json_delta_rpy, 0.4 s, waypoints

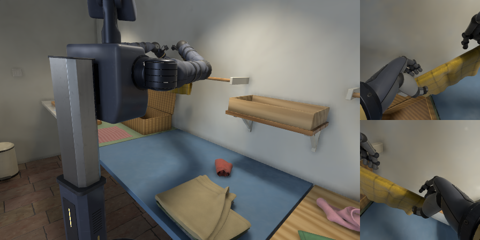R 715 27 483, 19 16 -97, 95 -28 14, 29, tips 15 16 124, 15 77 125, 6 44 74, -10 40 66, -22 39 60. L 761 191 484, 7 -24 -97, -95 28 -14, 46, tips 15 -16 125, 21 -77 125, 4 -77 125, -13 -78 122, -27 -80 109. Base. Camera -486 -649 556, 82 50 -27, 53 -84 5

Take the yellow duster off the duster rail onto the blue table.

{"right": {"position": {"x": -0.1, "y": -0.2, "z": -1.1}, "grip": 0.24, "thumb": {"thumb_x": 0.0, "thumb_y": 5.0, "thumb_z": 0.0}, "index": {"index_x": 0.0, "index_y": -5.0, "index_z": 0.0}, "middle": {"middle_x": -0.1, "middle_y": -0.2, "middle_z": -0.8}, "ring": {"ring_x": 0.0, "ring_y": -0.1, "ring_z": 0.0}, "little": {"little_x": 0.2, "little_y": 0.0, "little_z": 0.1}}, "left": {"position": {"x": 0.1, "y": 0.2, "z": -1.4}, "grip": 0.38, "thumb": {"thumb_x": 0.0, "thumb_y": -6.0, "thumb_z": 0.0}, "index": {"index_x": 0.0, "index_y": 5.0, "index_z": 0.0}, "middle": {"middle_x": 0.0, "middle_y": 5.0, "middle_z": 0.0}, "ring": {"ring_x": 0.0, "ring_y": 5.0, "ring_z": 0.0}, "little": {"little_x": 0.0, "little_y": 6.0, "little_z": 0.0}}, "base": {"forward": 0.1, "left": 0.0, "turn_left": 0.0}}
